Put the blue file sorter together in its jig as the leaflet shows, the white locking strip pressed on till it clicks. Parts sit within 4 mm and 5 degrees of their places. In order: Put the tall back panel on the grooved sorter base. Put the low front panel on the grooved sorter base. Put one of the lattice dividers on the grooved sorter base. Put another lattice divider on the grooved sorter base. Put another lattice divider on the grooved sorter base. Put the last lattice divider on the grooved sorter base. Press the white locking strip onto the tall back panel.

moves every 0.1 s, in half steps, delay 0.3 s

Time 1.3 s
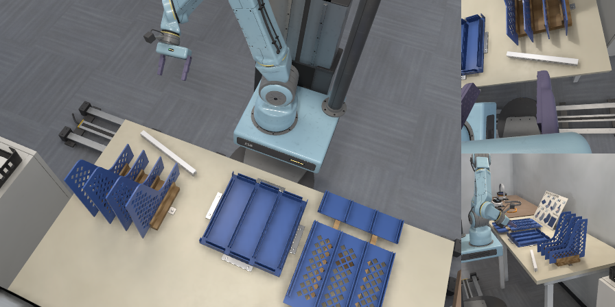C559 R443746467476558422406507534072e503659474

hold
B500505500
B500518500
B500533500
B500545500
B500548500
B500542500
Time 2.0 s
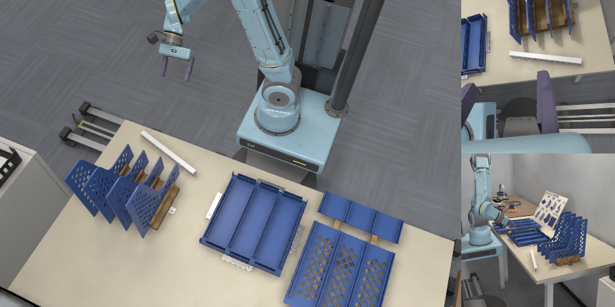C559 R450746464476558422406507534072e510659472

B500529500
B500512500
hold
hold
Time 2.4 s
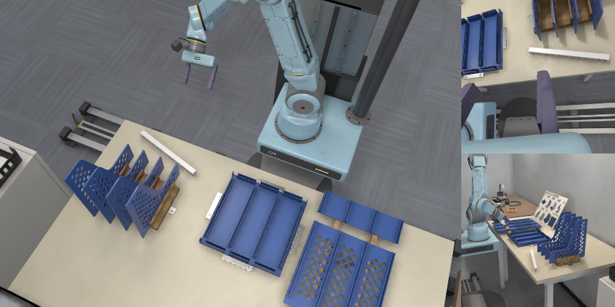C559 R467746457475558422406506534072e526659465

hold
hold
hold
R500504500
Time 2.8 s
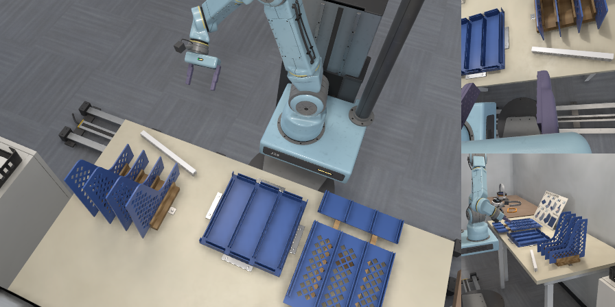C559 R466746457476558422406507534072e526659465

R500512500e500512500
R500524500e503526500
R500536500e501538499
R500546500e496542502
R500552500e493544502
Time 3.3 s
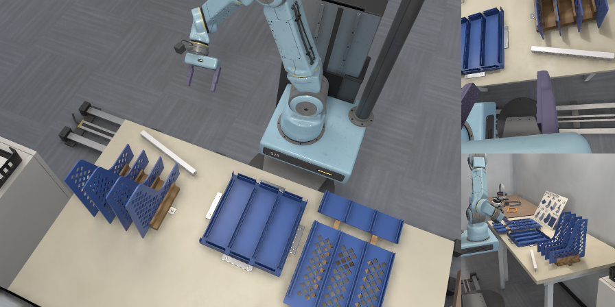C559 R466748457476558422406507534072e526660465

R500548500e496542502
R500544500e497542500
R500542500e500542500
R500540500e501542499
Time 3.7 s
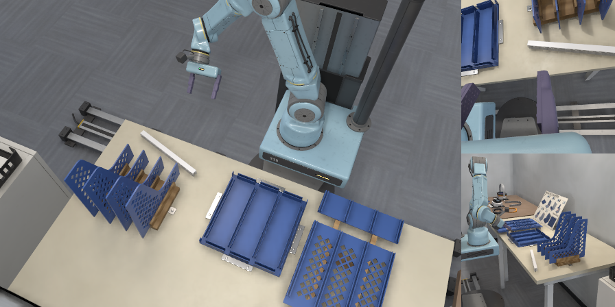C559 R467758457476558422406507534072e525669465

R500540500e501542499
R500540500e503540500
R500542500e501542501
R500540500e500542500
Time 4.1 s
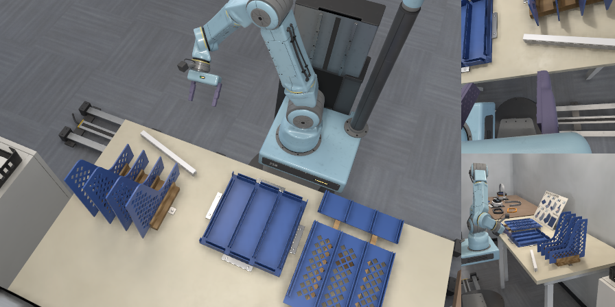C559 R467767457476558422406507534072e525678465

R500540500e501540499
R500540500e500540500
R500536500e503538500
R500528500e508536497
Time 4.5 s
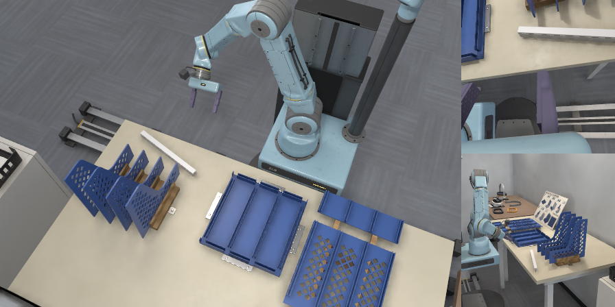C559 R467776457476558422406507534072e525687465

R500514500e510524498
hold
hold
hold
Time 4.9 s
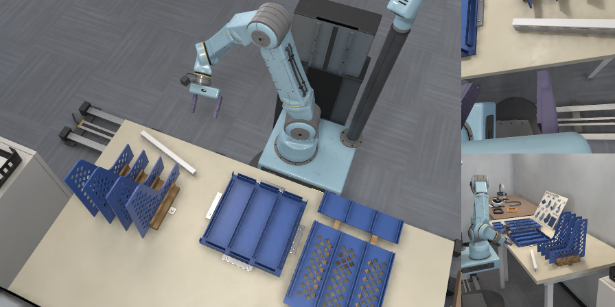C559 R467783457476558422406507534072e527697465

hold
R500502497500500500460
R498504482504500498460
R494506459507500498460
R492508430511500497462
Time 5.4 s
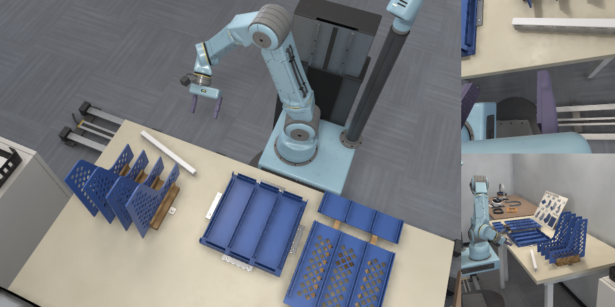C559 R467783457476558422406507534072e527696465

R490510406517500494500
R488512393520500494500
R489512391518502495500
R494512396518502495500
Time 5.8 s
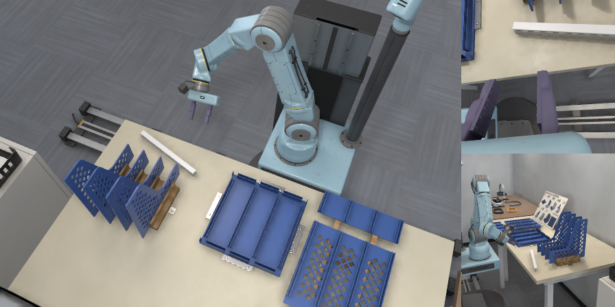C559 R465785448477562425406506534038e528696461

R498512397518502495500
R505510398517500494500
R515510399515500495500
R525510403515500495500
